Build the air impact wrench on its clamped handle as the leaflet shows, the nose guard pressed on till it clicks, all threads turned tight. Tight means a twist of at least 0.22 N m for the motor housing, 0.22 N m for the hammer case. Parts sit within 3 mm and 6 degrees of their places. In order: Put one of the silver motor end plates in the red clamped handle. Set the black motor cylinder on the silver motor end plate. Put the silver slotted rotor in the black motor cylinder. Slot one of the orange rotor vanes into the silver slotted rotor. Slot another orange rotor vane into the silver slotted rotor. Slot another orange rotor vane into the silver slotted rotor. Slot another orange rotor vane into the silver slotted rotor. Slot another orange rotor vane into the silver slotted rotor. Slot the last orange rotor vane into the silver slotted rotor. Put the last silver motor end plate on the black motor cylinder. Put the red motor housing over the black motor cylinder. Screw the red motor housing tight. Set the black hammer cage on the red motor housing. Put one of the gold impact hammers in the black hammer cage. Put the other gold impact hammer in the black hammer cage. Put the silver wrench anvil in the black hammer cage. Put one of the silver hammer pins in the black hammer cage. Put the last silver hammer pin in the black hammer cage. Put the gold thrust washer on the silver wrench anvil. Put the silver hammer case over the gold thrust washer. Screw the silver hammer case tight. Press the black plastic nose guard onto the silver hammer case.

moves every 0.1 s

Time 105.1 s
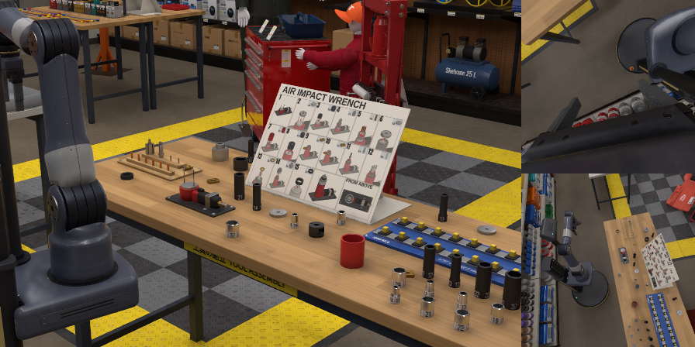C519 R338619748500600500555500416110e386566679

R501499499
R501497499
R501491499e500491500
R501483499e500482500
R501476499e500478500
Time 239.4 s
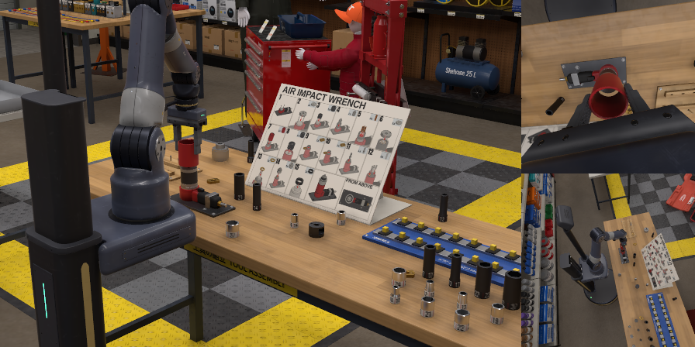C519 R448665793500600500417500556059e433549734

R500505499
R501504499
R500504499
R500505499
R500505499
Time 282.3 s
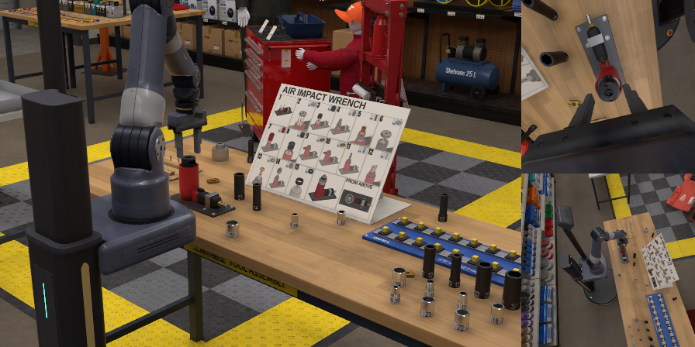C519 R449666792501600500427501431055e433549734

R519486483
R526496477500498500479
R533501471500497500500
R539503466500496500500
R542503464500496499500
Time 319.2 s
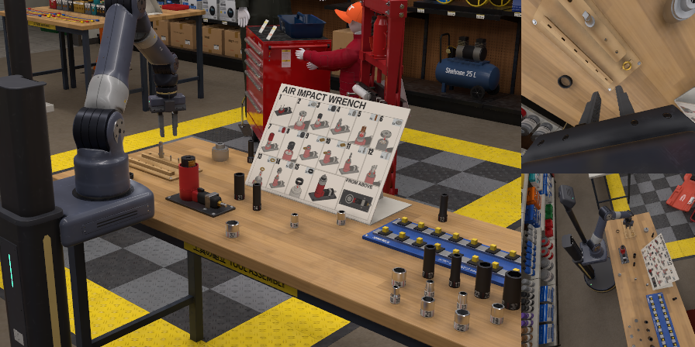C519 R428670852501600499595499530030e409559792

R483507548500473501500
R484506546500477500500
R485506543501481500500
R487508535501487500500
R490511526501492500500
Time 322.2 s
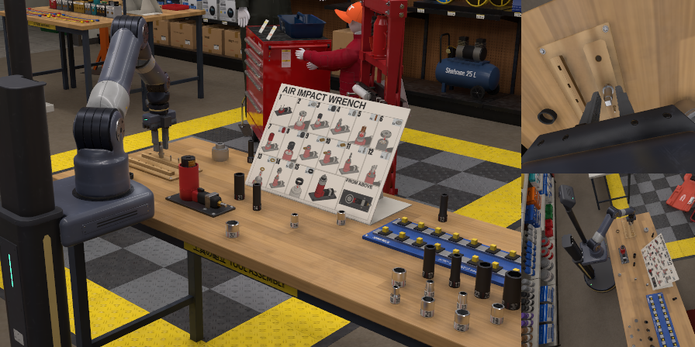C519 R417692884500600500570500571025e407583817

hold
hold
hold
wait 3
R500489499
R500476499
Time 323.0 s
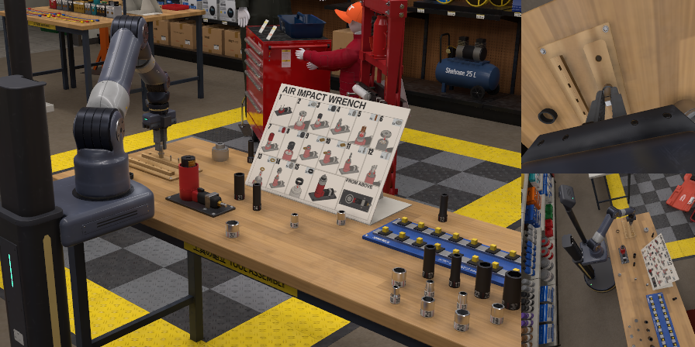C519 R417690884500600500570500571014e406582817

R500463499
R500455498
R502454494
R504458489
R507468479
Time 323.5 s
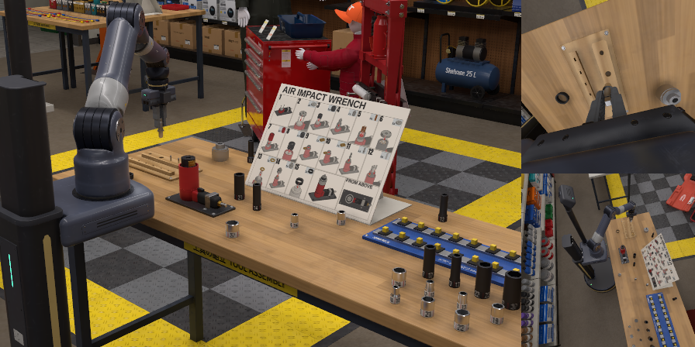C519 R418669882500600500570500571014e406571808

R511477469
R514485459
R516490454
R517492452
R517492451
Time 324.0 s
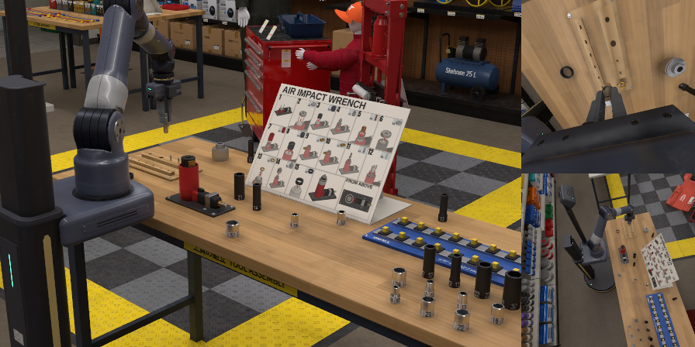C519 R425661860500600500570499571014e407558791

R517492450
R517492449
R517492450
R518492450
R518492450499499500500
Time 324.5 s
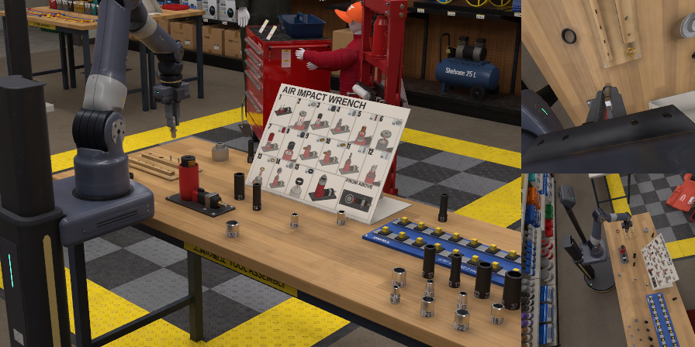C519 R433658836500600500570499571014e407548771

R518492450
R517492450
R517492450500500500500
R517493452
R517494455
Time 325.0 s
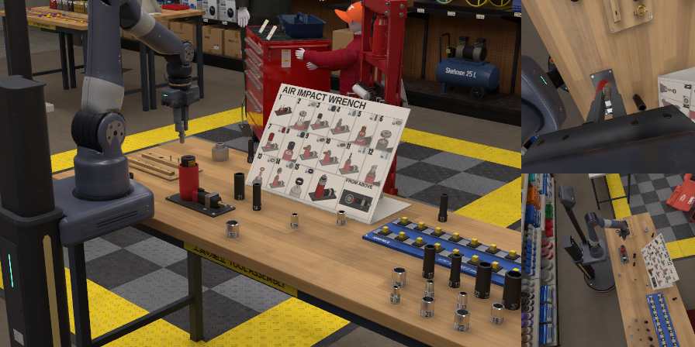C519 R442654809500600501569499572014e402544753

R514497463
R510502472
R506510483
R504515491
R502510496
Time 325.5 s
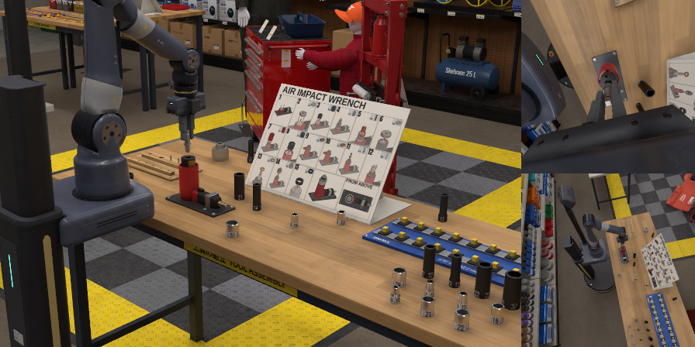C519 R447657793500600500569500572014e401543749

hold
hold
R500500500
hold
R500502500
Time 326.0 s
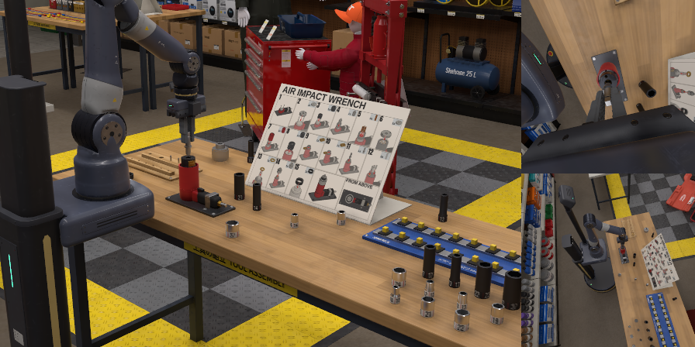C519 R448658793500600500569500572014e402543750

R499503501
R499504501
R500504500
R501505499
R500505499
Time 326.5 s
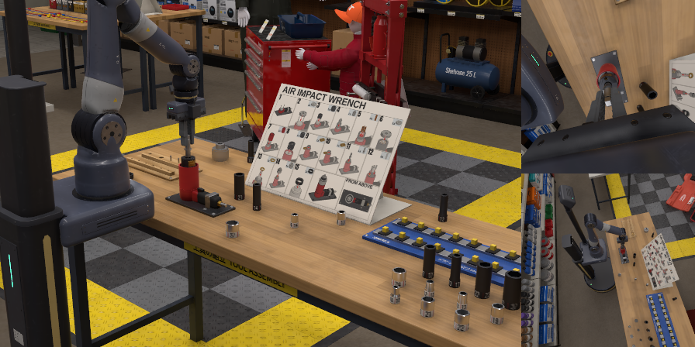C519 R447660793500600500569500572014e403544751

R500504500
R500504500
R500504499
R500505499
R500505500
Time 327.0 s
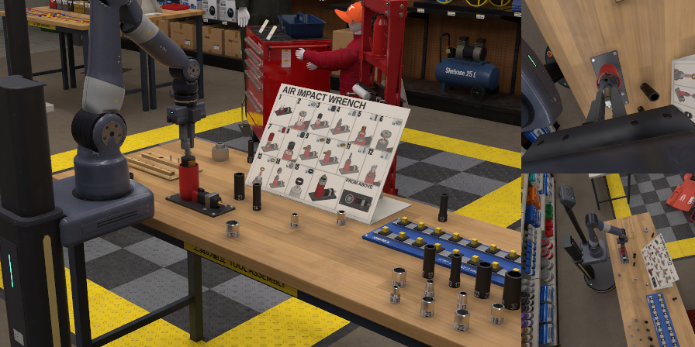C519 R447663793500600500569500572014e405544753

R500504500
R500504499
R500504499
hold
hold
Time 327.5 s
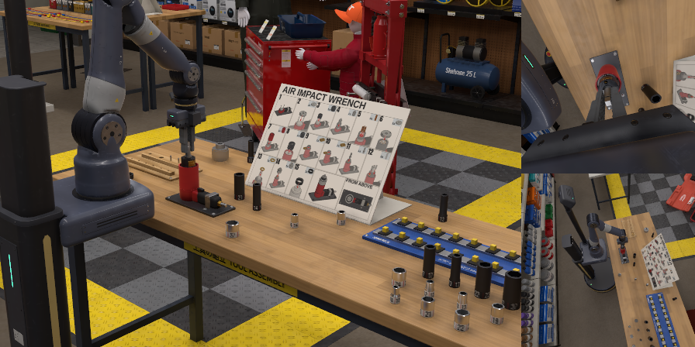C519 R447665793500600500569500572014e407544754

hold
R500500499500500500510
hold
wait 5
R500500500
R500501501
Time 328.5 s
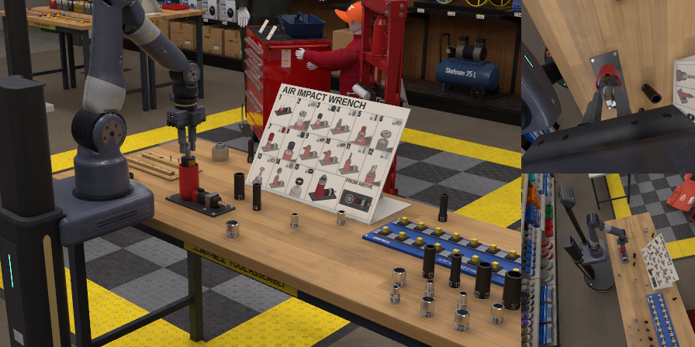C519 R447665793500600500569500572024e407544754

hold
hold
hold
R500489499
R500478500
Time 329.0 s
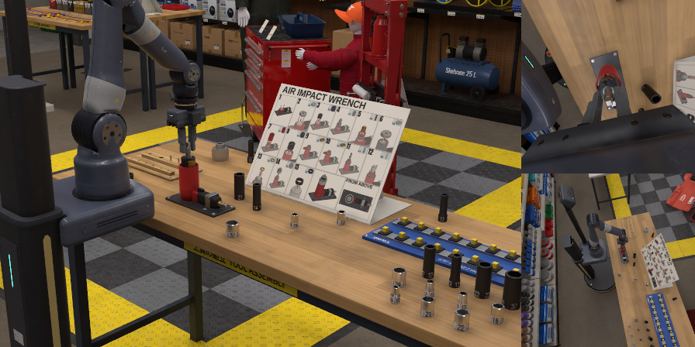C519 R447664794500600500569500572024e406544753

R500470501
R499469505
R497477515
R494489526500500500493
R493502535
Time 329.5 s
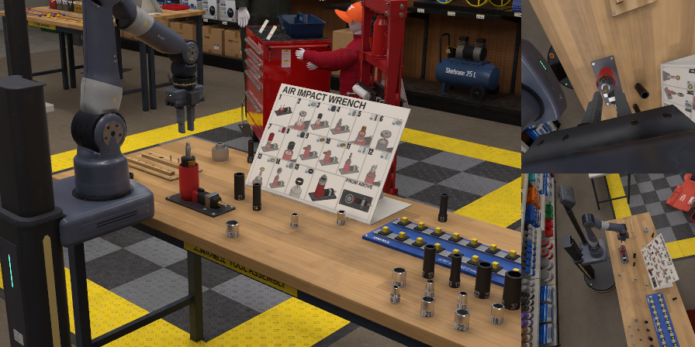C519 R446651798501600500570499572024e400543749

R492511540
R491515543
R490517547
R489518548
R489518548
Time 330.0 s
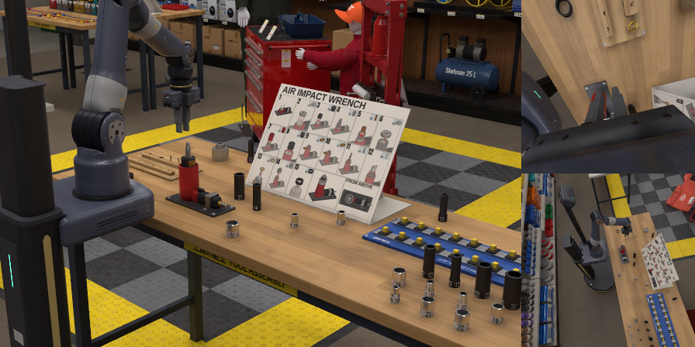C519 R441659824501600499570500572017e409548768

R489517548
R490517548501501500500
R490517547
R490517547
R490517546
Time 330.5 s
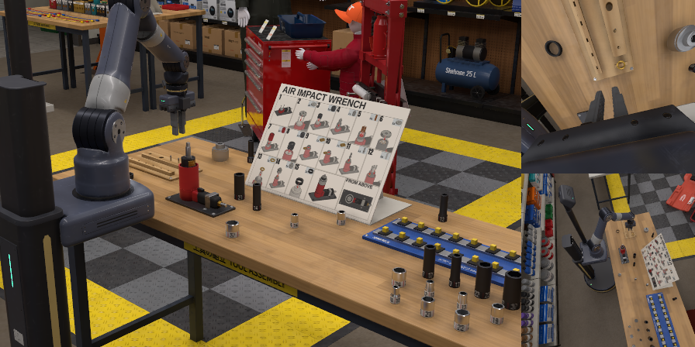C519 R436668851501600500570500571017e412558789

R491517543
R492519536
R494523528
R497529516
R499534507
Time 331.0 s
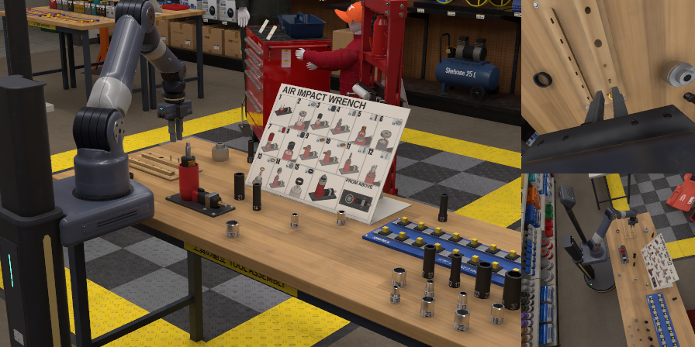C519 R432681869501600500570500571017e413570805

R500533501
R500530499
R500524498
R500517498
R500509499
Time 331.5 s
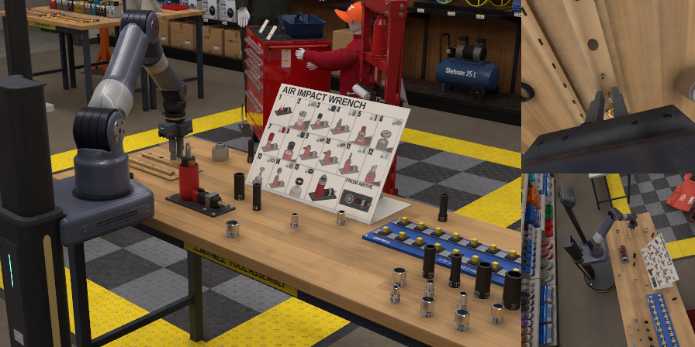C519 R432696870501600500570500571017e415578812

hold
hold
R500498499500500500483
hold
hold
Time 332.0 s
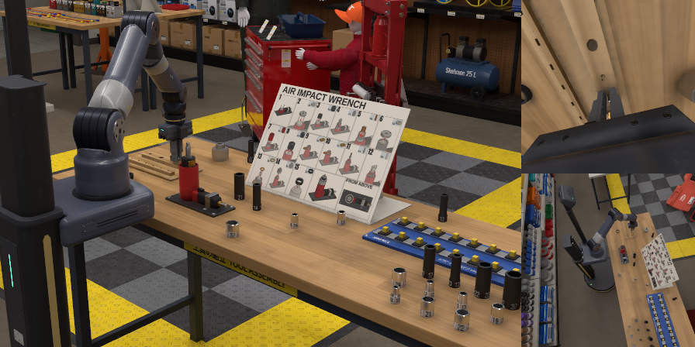C519 R432697870501600500570500571005e415579812

R500499498
hold
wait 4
R500498498
hold
hold
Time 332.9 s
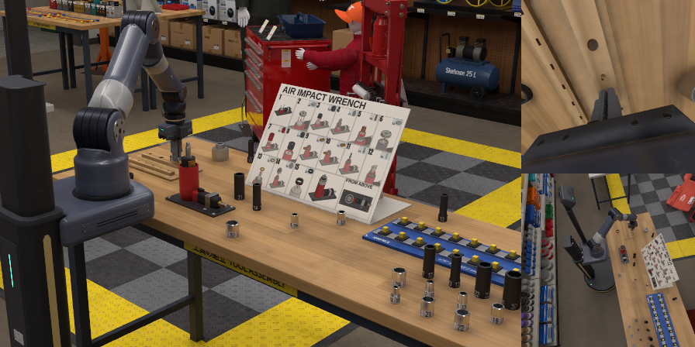C519 R432696870501600500570499571004e415579812

hold
R501488498
R501475498
R500461498
R500453498
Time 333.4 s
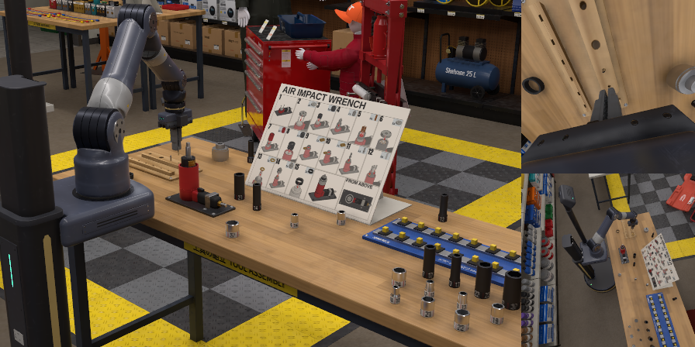C519 R432687869501600500570500571004e414573808

R501452493
R503456485
R505465474
R506473464
R508479455
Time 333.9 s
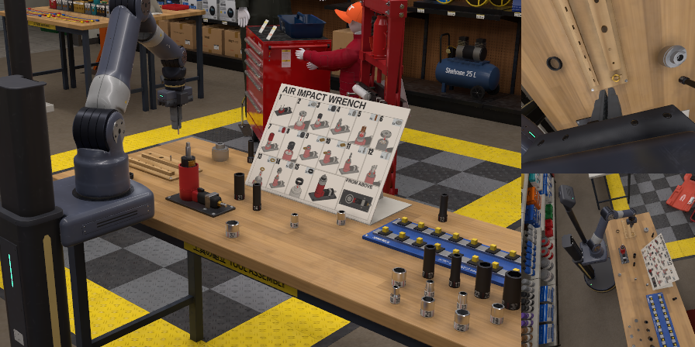C519 R434665857501600500570499571004e411560793

R509481450
R509482447
R509483446
R509483447
R509483448
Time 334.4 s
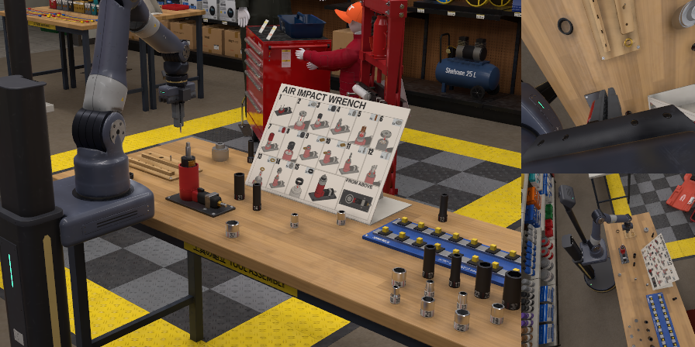C519 R438656828500600501570499571004e408548770

R509482447
R509483448
R509484452
R508487457
R506496465
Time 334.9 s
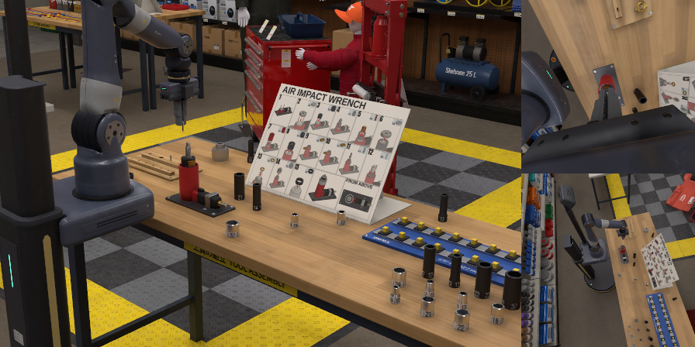C519 R442648803501600501570499571004e399543749

R505506473
R503519486
R502529495
R501531499
R500524499
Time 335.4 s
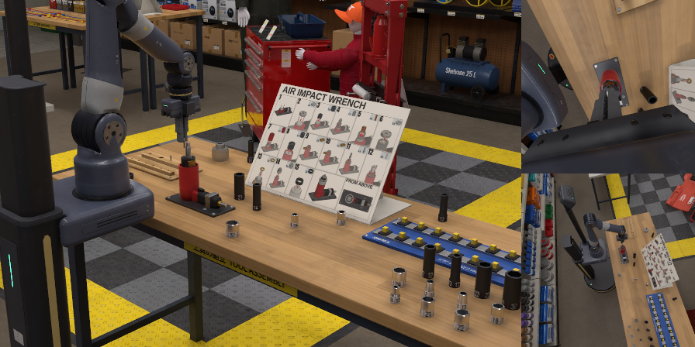C519 R443660797500600500570500571004e402544751

R500514499
R500504500500500500500
hold
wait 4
R501500500
hold
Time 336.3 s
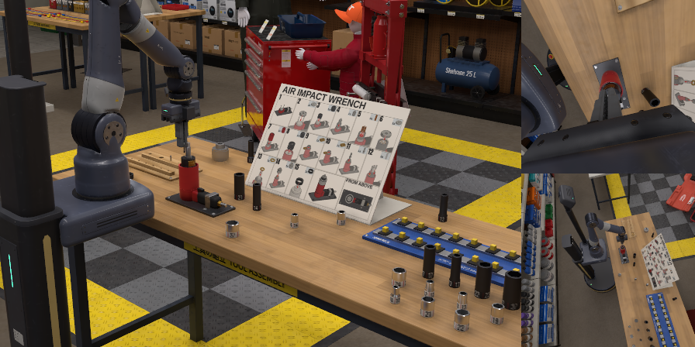C519 R443662797500600500570500571004e404544753

R500500500
hold
hold
R500501499
R500503499
R500505500
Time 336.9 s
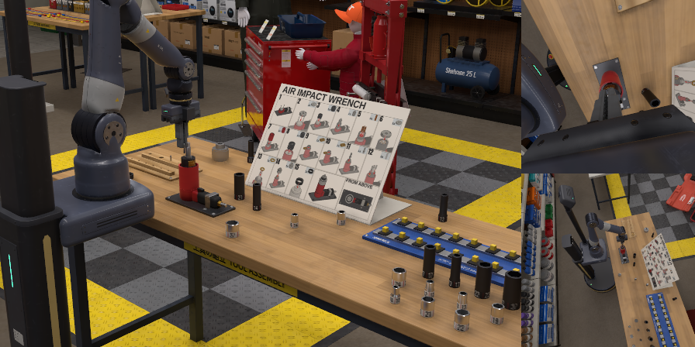C519 R443663798500600500570500571004e404544754

R500505500
R500505499
R500505499
R500505499
R500505499
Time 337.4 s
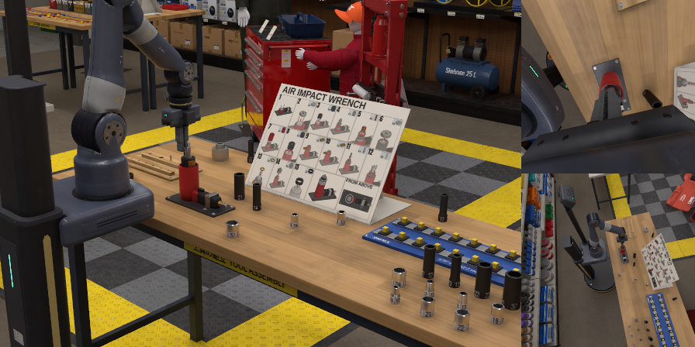C519 R443666798500600500570500571004e406545756

R500505500
R500505500
R500505499
R500505499
R500504500
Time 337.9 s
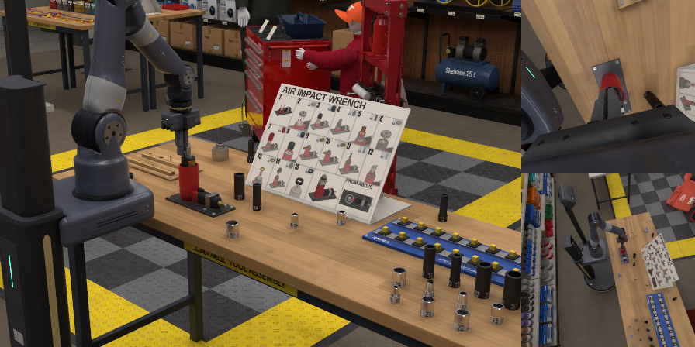C519 R443669798500600500570500571004e408545758

hold
hold
hold
hold
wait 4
R500500499500500500510
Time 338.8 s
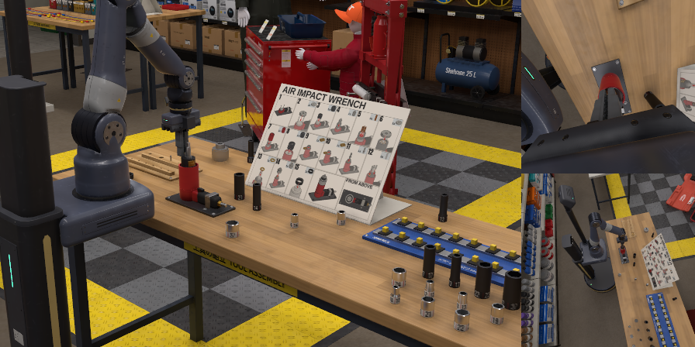C519 R443670798501600500570500571004e408545758

R500500499500500500506
hold
hold
hold
hold
R500489500
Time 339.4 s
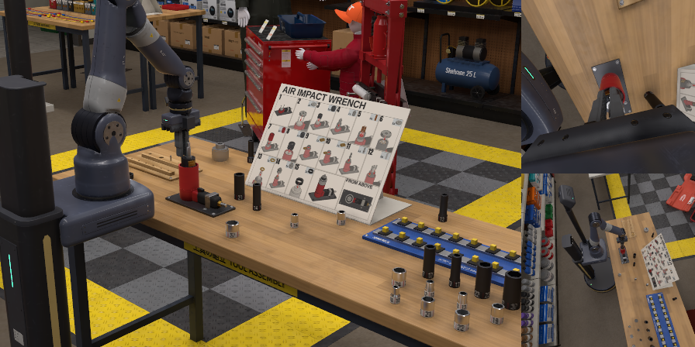C519 R443669798500600499570500571009e408545758

R500477500
R500468500
R499466501
R498472510
R496482519500500500508
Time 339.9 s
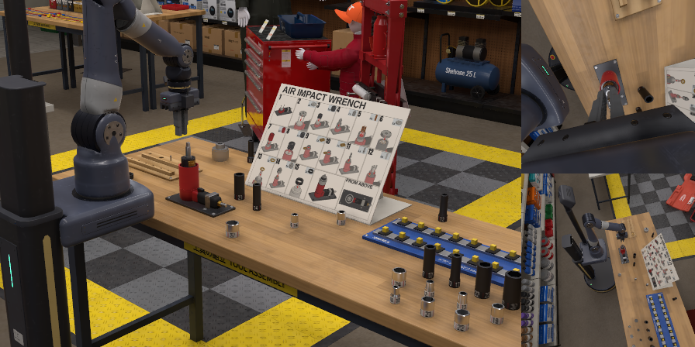C519 R442653801501600500570500571009e400543749

R494497529
R492508536
R491514542
R489516547
R489517550
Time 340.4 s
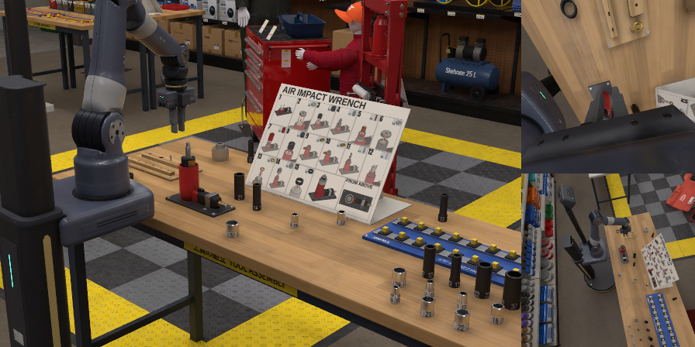C519 R438659823501600499570500571017e406546764

R489517550
R489517550
R489517550
R489516549
R489516549
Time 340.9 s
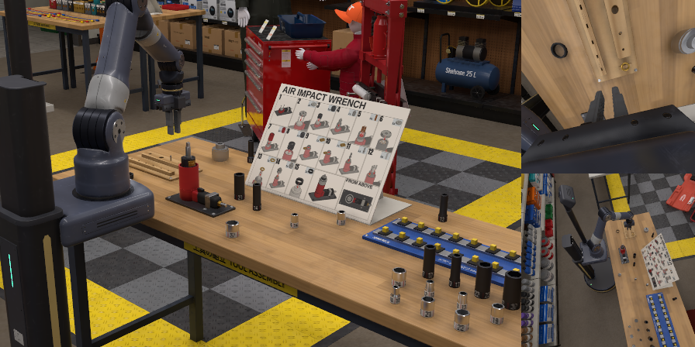C519 R432667848501600499570500571017e410556787

R489516549
R490517546
R491518539
R493520531
R496526519
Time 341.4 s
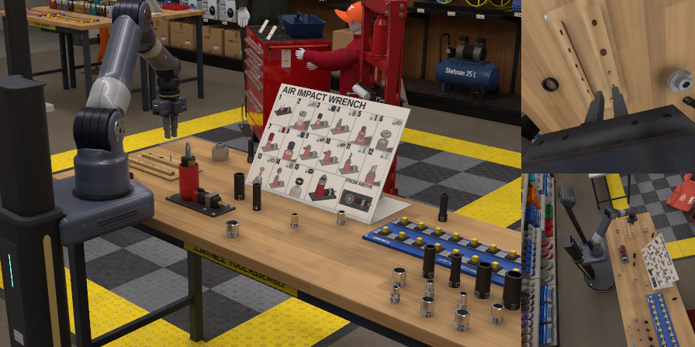C519 R427678873501600499570500571017e410570805

R498533510
R500534503
R501530499
R501526498
R500519498
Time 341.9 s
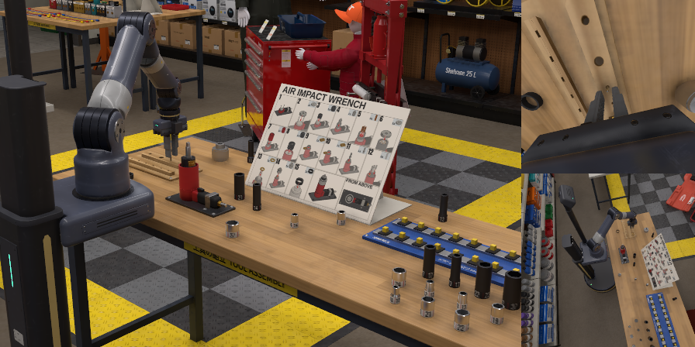C519 R427694874501600499570500571017e412579813

R500509499
hold
R500499499
R500499498500500500483
hold
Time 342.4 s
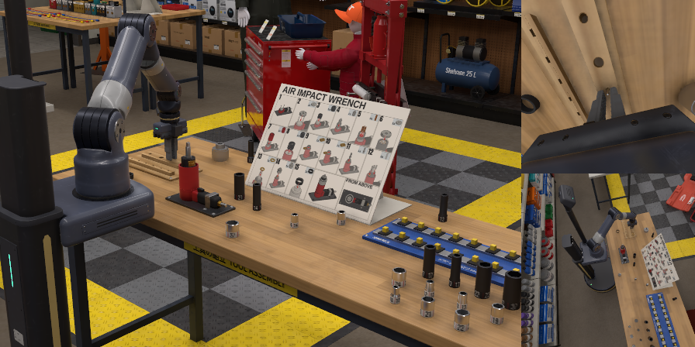C519 R427697874501600500570500571011e412581814

hold
hold
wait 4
R500498498
hold
hold
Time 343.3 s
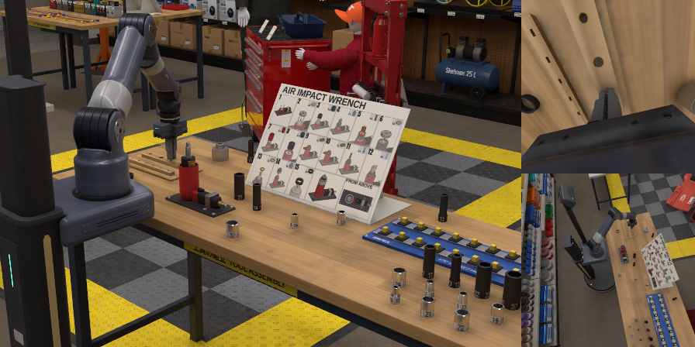C519 R427697874501600500570500571004e412581814

hold
R499488498
R499474498
R500460498
R501452498
R503451493
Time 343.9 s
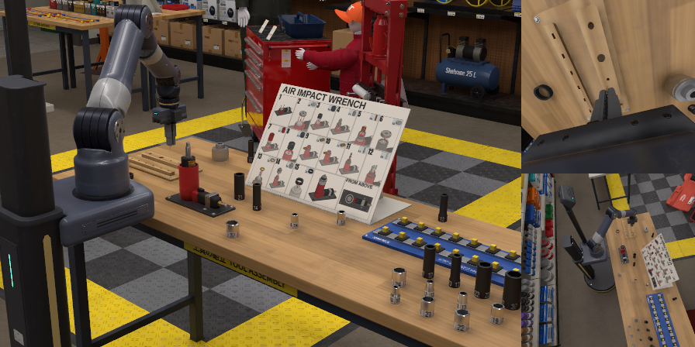C519 R427684874501600500570500571004e411573808

R505456484
R508466472
R511475462
R513480455
R515482450
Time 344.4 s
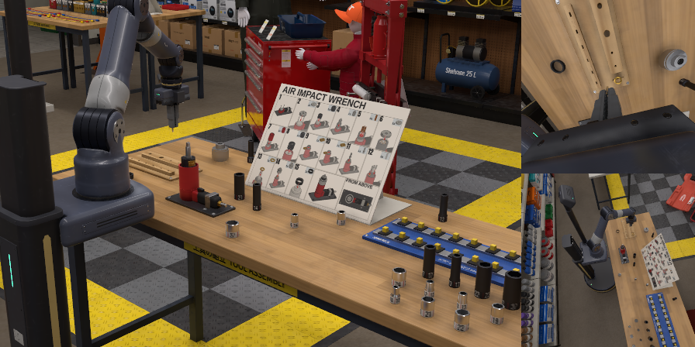C519 R431665860501600500570500571004e410558791

R516483448
R516484448
R515484448
R516484447
R516484448
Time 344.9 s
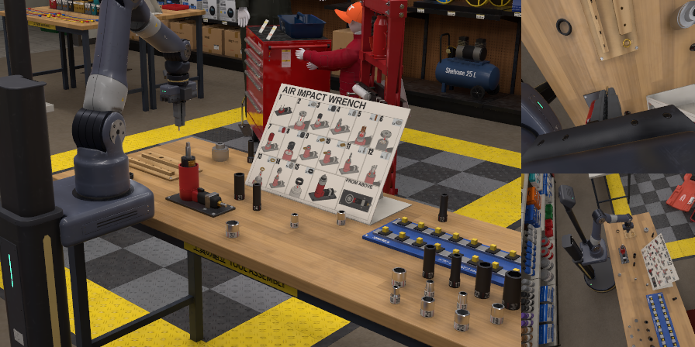C519 R440655829501600500570499571004e408548769

R516483447
R516483447
R516484449
R515485452
R513488457
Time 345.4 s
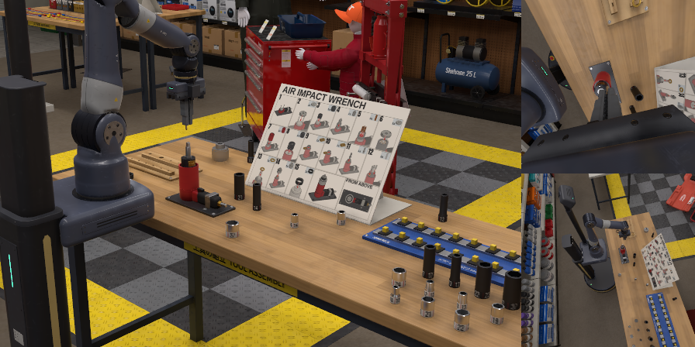C519 R447648804500600500570499571004e400543749

R511499463
R509512471
R506525484
R503534494
R501533498500500500500
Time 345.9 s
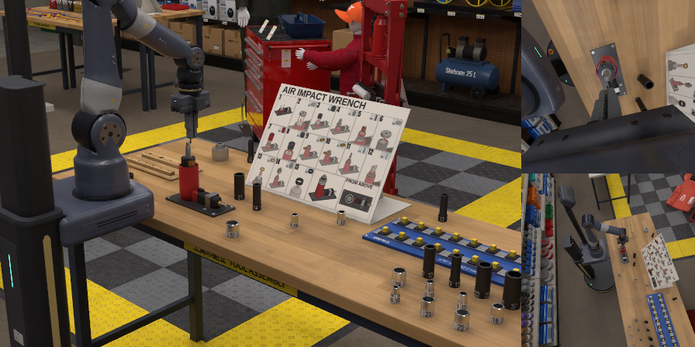C519 R451656789500600500570500571004e401543748

R500525499
R500513499
R500504500500500500500
hold
hold
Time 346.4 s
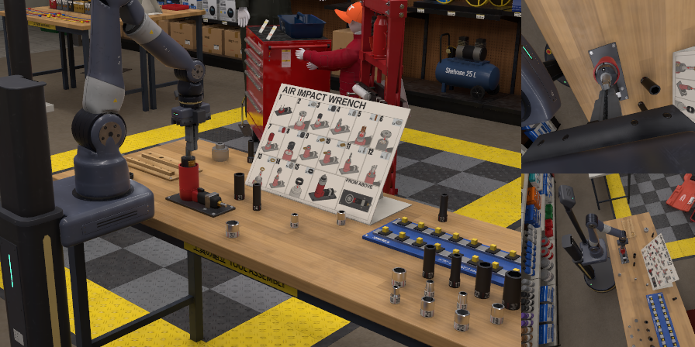C519 R451663789500600500570500571004e406544752

hold
hold
R501500500
R501500501
hold
R500500500
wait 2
R500501499
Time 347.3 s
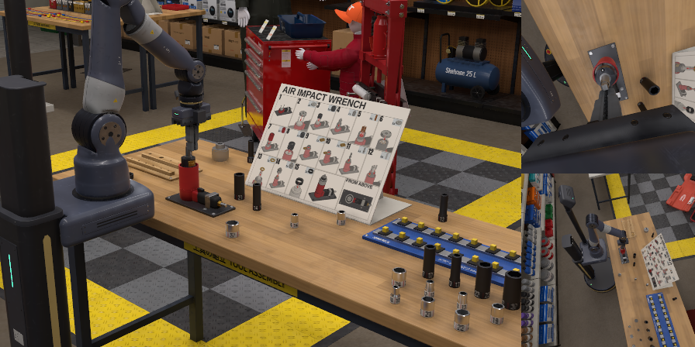C519 R451663790500600500570500571004e406544752

R500503500
R501504500
R501505500
R500505499
R500505499
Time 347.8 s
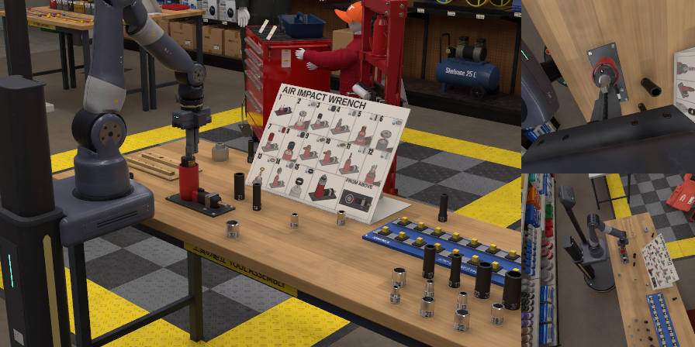C519 R451665790500600500570500571004e408545754

R500505499
R500505500
R500504500
R500504499
R500505499
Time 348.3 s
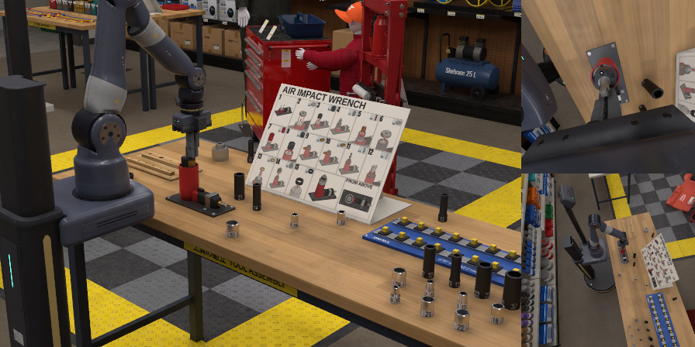C519 R451668790500600500570500571004e410545755

R500505499
R500504500
hold
hold
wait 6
R500500499500500500510
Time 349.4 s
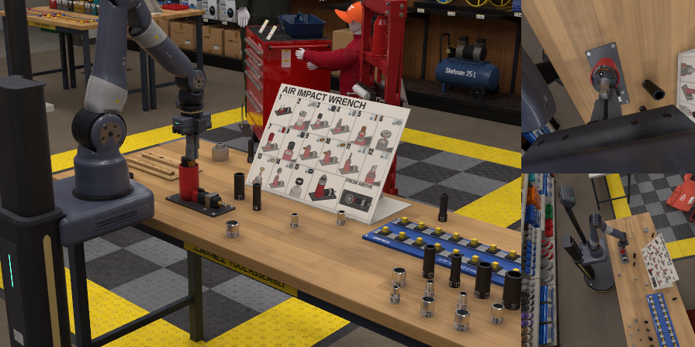C519 R451670790500600500570500571004e411545756

R500500499500500500506
hold
hold
hold
hold
